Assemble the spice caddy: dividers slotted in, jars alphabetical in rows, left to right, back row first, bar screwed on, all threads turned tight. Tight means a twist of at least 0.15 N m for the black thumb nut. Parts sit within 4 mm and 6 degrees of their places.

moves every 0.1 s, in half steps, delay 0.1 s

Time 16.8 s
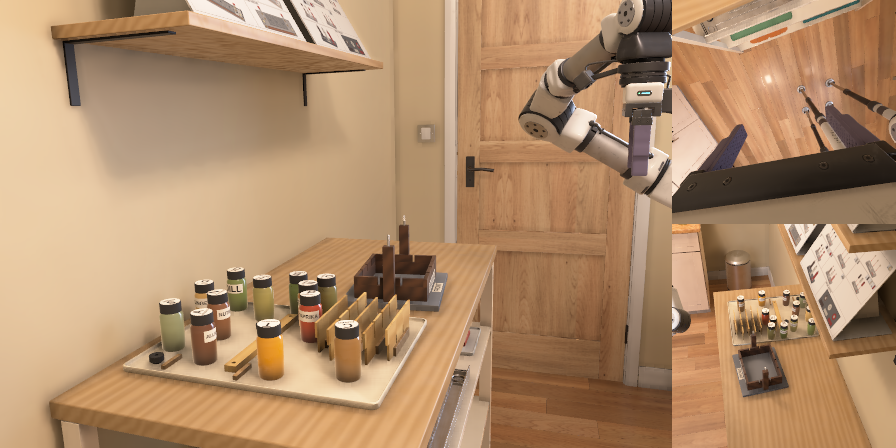C511 R613528473500600499542501591110e608505556

hold
B501501500
B502504500
B504507501
B507511501
B509515502
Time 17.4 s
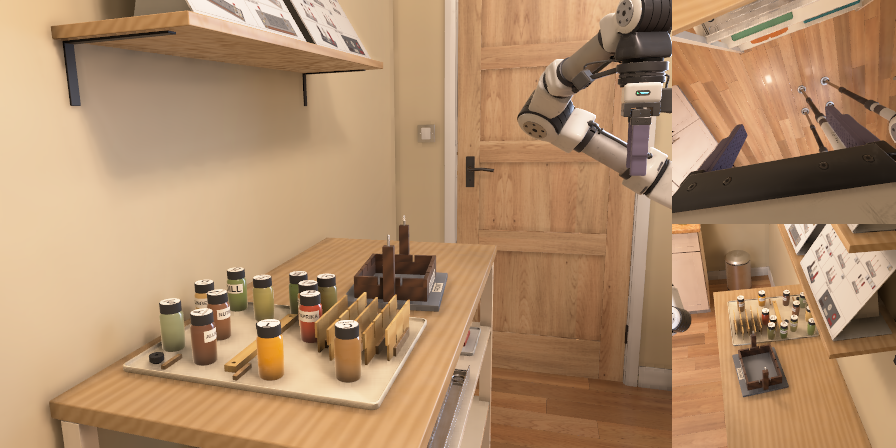C511 R612528472500600499542501591110e606505555

B511519502
B513522502
B516526502
B518529502
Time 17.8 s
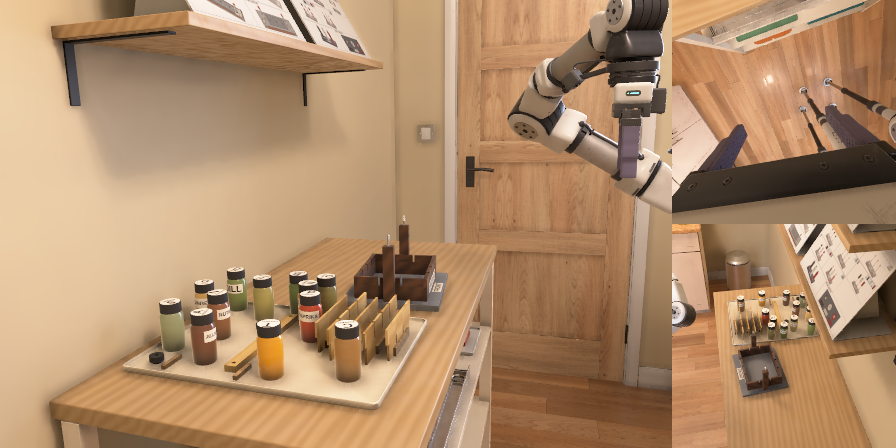C511 R605528467500600499541501591110e599505550

B519531503
B520534503
B522536504
B524539504
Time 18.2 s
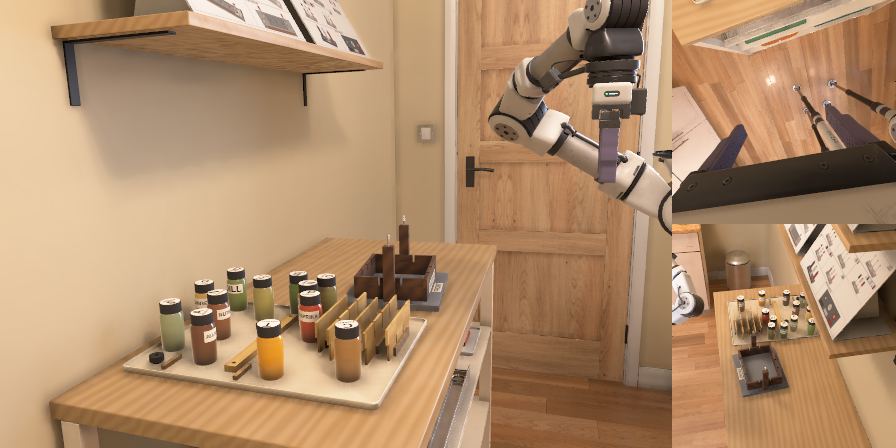C511 R593528457500600499541501591110e586505540

B525541504
B525543504
B526544504
B527544504
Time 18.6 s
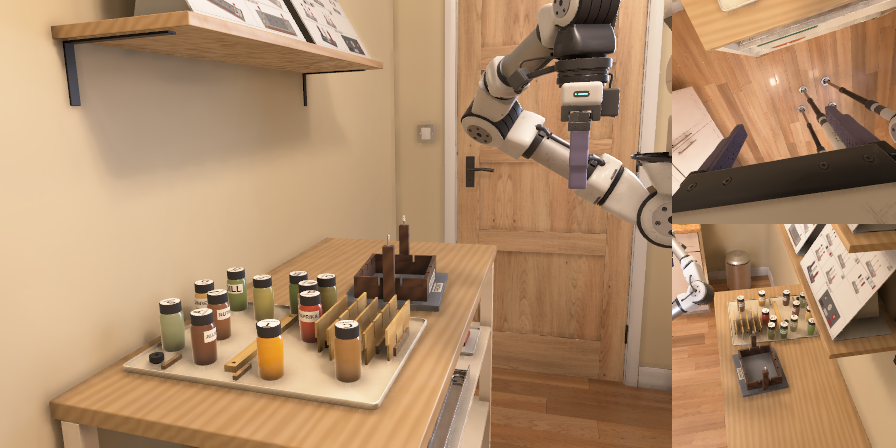C511 R577528444500600499540501592110e569505527

B528545504
B528546504
B528547504
B527546505
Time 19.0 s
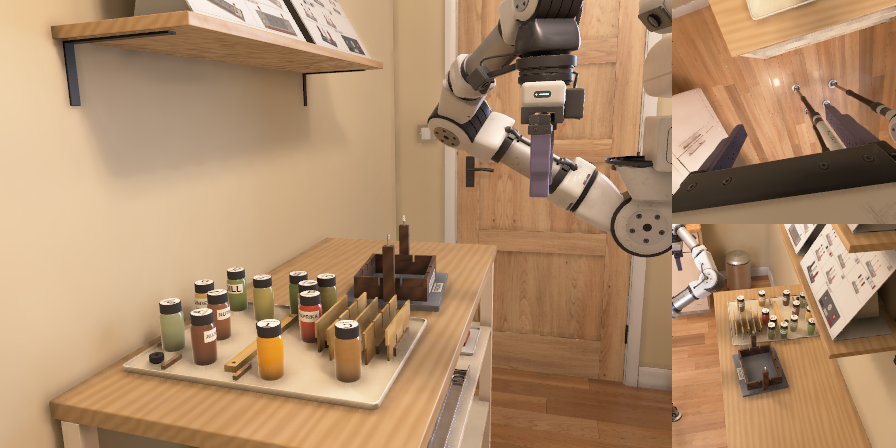C511 R559528429500600499538501592110e550505512

B527545505
B527544504
B526544504
B525542504
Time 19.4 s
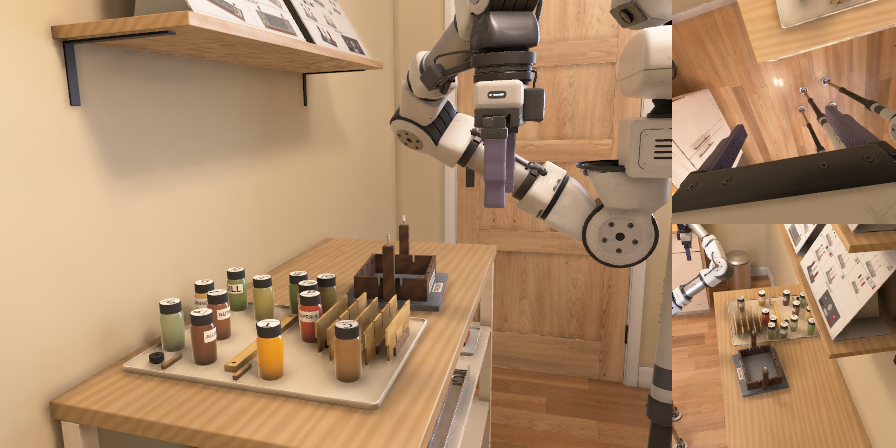C511 R542528414500600499537501593110e532505497

B524540504
B524538503
B522536503
B520534503
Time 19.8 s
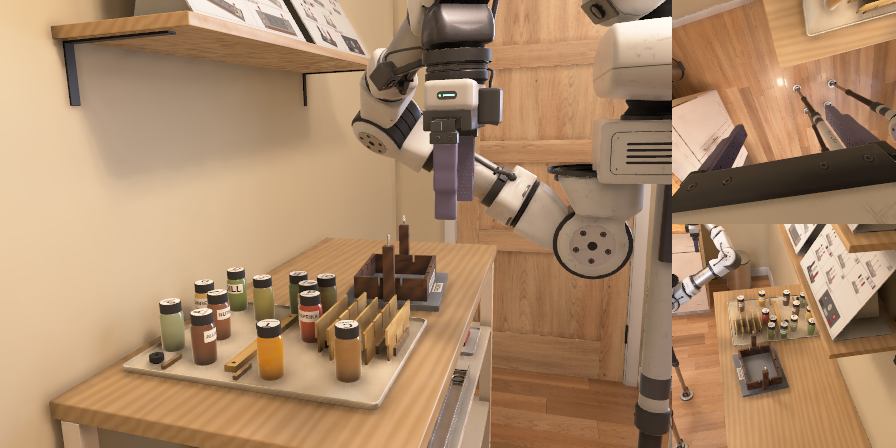C511 R526528401500600499536501593110e516505483

B518531503
B517528503
B515524503
B513521502
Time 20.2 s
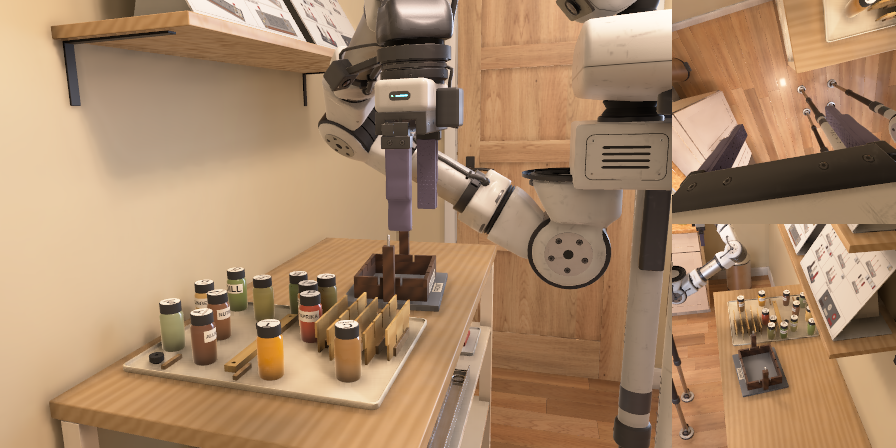C511 R514528390500600499535501594110e503505472

B511518501
B509514501
B506510501
B504507501
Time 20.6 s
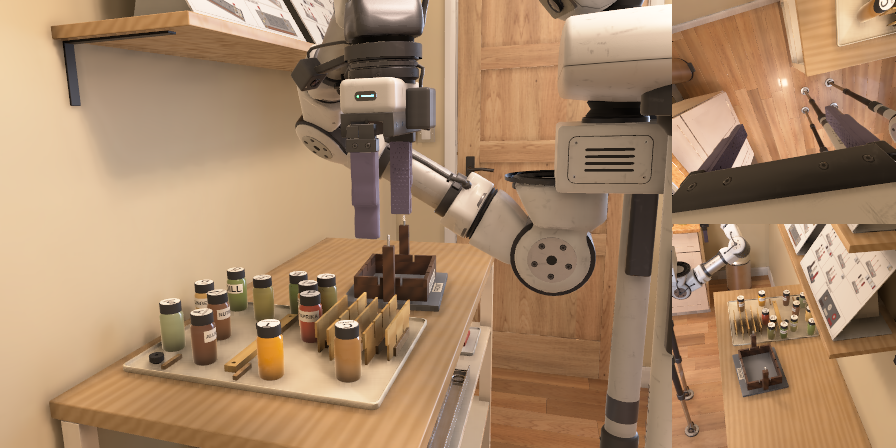C511 R507528383500600499535501594110e496505466

hold
hold
hold
R497506521500512500500
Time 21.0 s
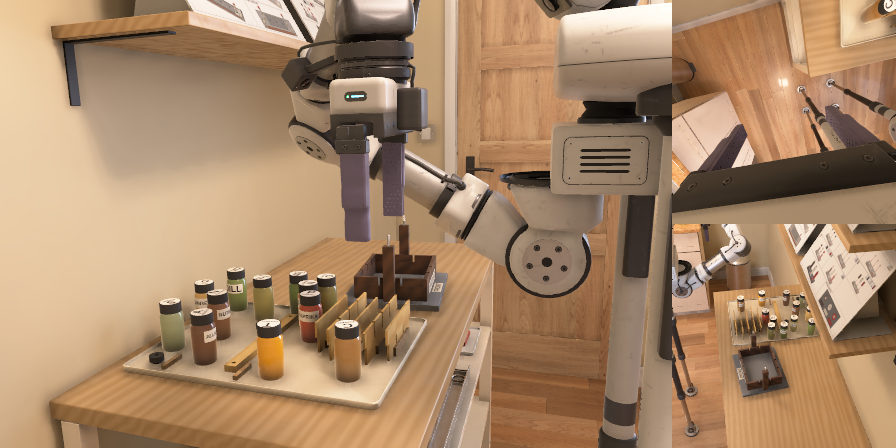C511 R506528382500600499535501594110e494505464

R488512541500524500500
R478520568500538500500
R475524586500548500500
R474526594500552500500
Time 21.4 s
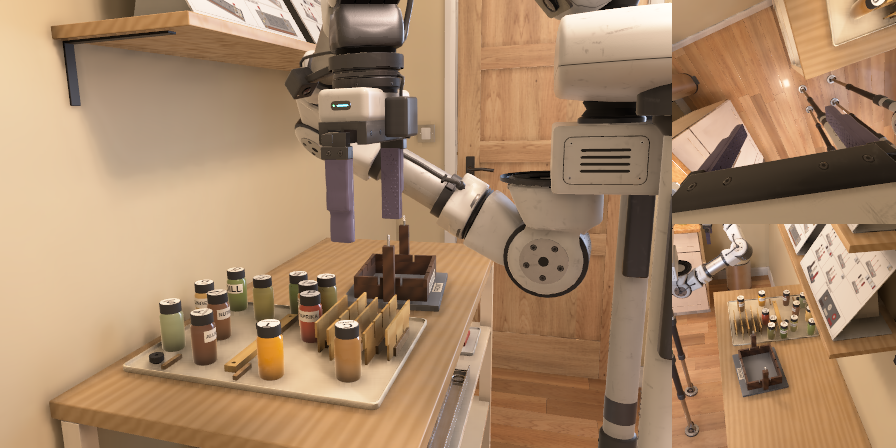C511 R504530390500600499549501587110e496507474

R473528595500554500500
R471528597502554499500
R471528597502554499500
R474526597501554502500
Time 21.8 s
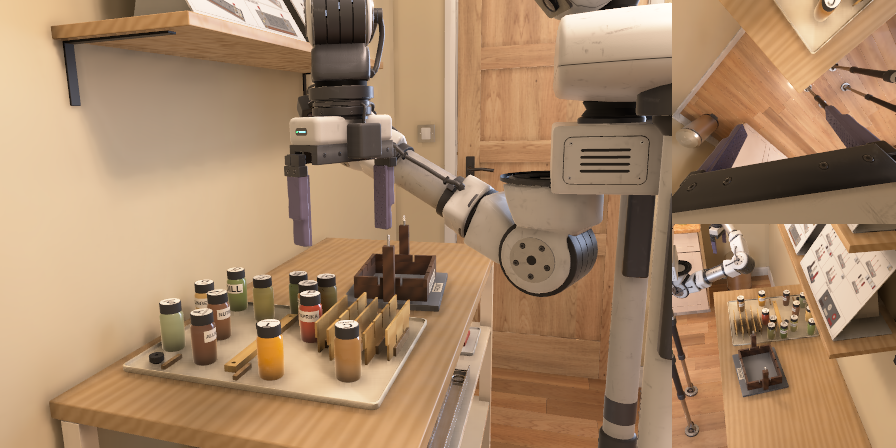C511 R498536410500600499579501561110e506511494

R474528597501556502500
R471528597502556499500
R471528597502554499500e584502560
R473526595500554500500e595488551
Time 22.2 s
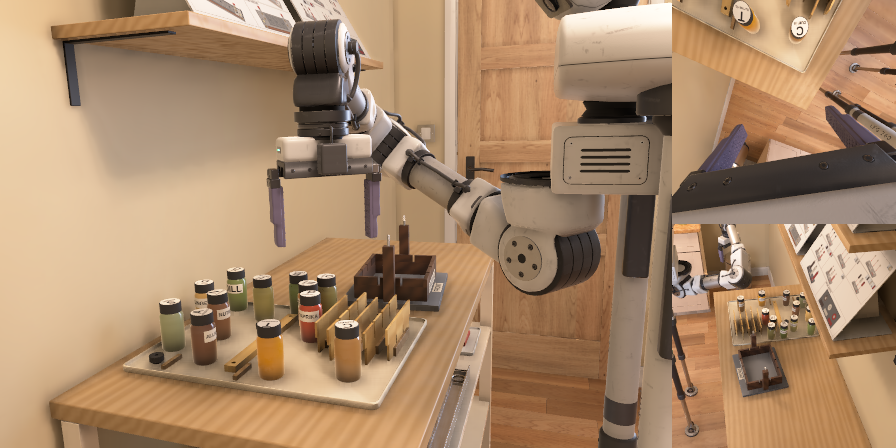C511 R492542431500600499597500525110e519517511

R473526595501554502500e588494544
R473526593501552502500
R475526586500548500500
R481518565500538500500
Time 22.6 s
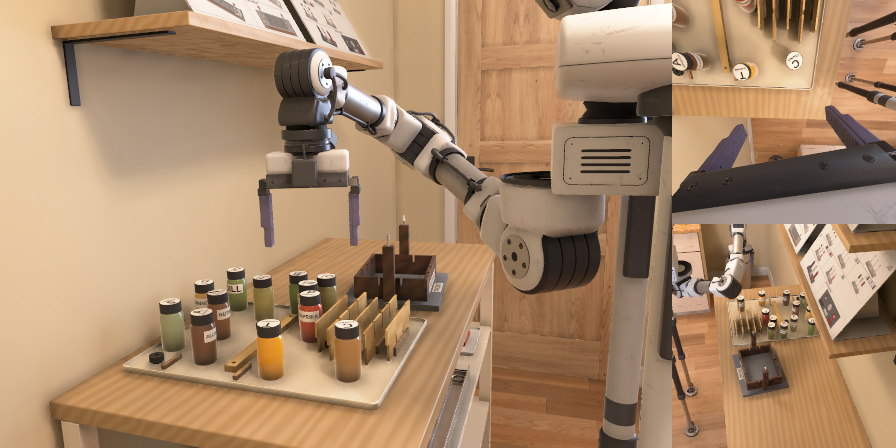C511 R486548451500600500599500486110e537517521

R487512544503526500500
R492506522503512500500
R496502508500504500500
hold
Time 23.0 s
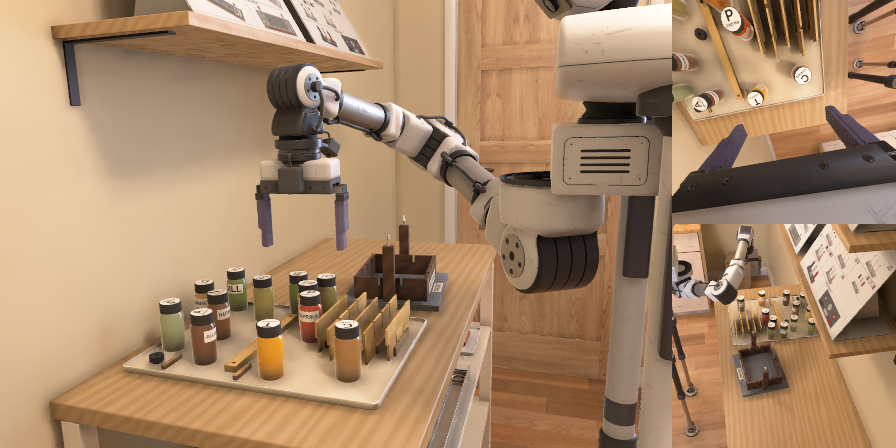C511 R483551462500600500594500466110e543518524

hold
hold
hold
hold
R507512515500500500460
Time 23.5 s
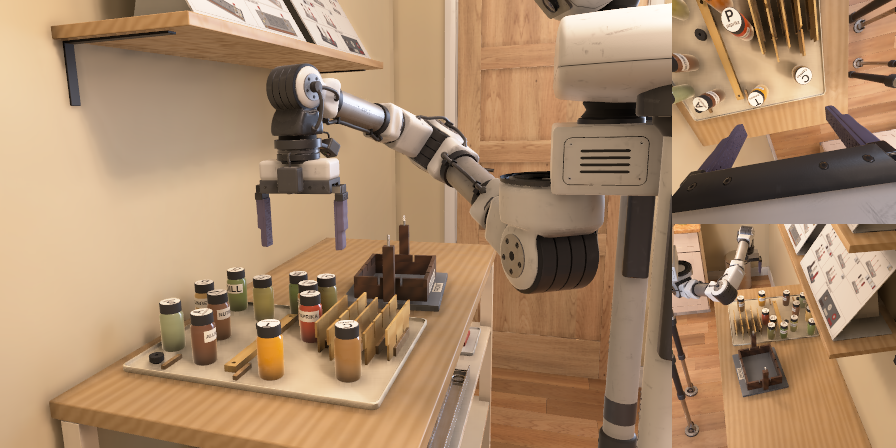C511 R482551462500600500594500466110e543518524

R515526534500500500460e534516516
R523540556500500500460e568506519
R529550569500502500460e580514522
R531556575500502500460e582530523
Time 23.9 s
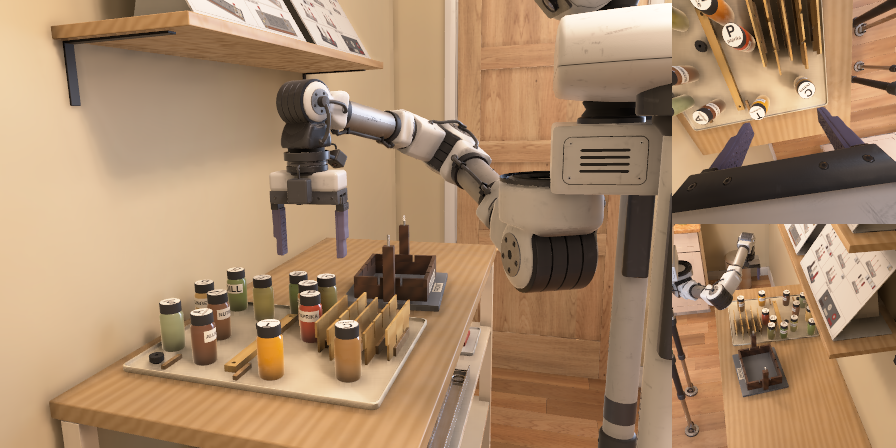C511 R486557470500600500594500466082e551520527

R533558577500500500460e588520515
R532558580500500500460e586520509
R533558577500502500460e577532509
R528562568500502500460
